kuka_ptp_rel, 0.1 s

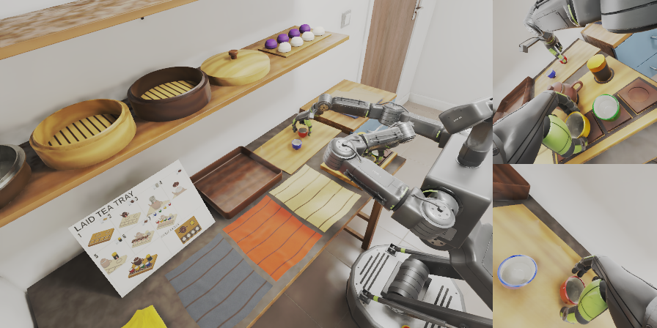R joints 85 16 -71 44 60 -63 23, 726 -154 42, 1 1 -100, 100 9 1, 67, tips 15 6 124, 24 88 125, 6 88 125, -10 40 66, -21 39 60. L joints 105 0 -90 117 69 -97 111, 339 -98 81, 0 0 -100, -100 9 0, 43, tips 15 -16 124, 24 -74 126, 6 -75 126, -10 -43 56, -22 -41 51. Torso joints 245. Base. Camera 34 903 939, 56 -51 -66, -73 -67 -11

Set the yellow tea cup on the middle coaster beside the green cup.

R: PTP_REL {A1 0.03, A2 -0.23, A3 0.00, A4 -0.26, A5 -0.03, A6 0.04, A7 -0.02}
R: GRIP(66.3)
L: PTP_REL {A1 -0.05, A2 0.27, A3 -0.05, A4 0.17, A5 -0.07, A6 0.06, A7 -0.08}
L: GRIP(28.5)
